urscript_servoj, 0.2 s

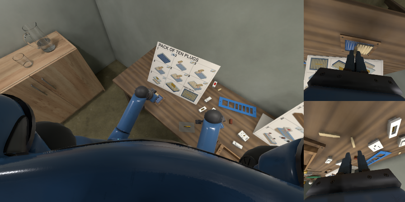R joints 12 -21 129 -27 -90 56, 330 -376 71, 16 -51 -85, 96 29 1, 22. L joints -22 -2 111 7 -80 -14, 483 27 58, 40 -29 -87, 58 81 0, 8. Torso joints 685. Base. Camera 90 8 789, 44 5 -90, 11 -99 0
servoj([0.2165, -0.3607, 2.2455, -0.4793, -1.5774, 0.9794]) # right
rq_move(195) # right
servoj([-0.3774, -0.0313, 1.9289, 0.1239, -1.3980, -0.2364]) # left
rq_move(233) # left
set_torso([0.685])
set_base([0.000, 0.000, 0.0000])

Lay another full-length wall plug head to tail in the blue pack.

servoj([0.2279, -0.3575, 2.2225, -0.4776, -1.5573, 0.9768]) # right
servoj([-0.4039, 0.0597, 1.8292, 0.0868, -1.5003, -0.2098]) # left
rq_move(236) # left
set_base([0.000, 0.000, 0.0003])
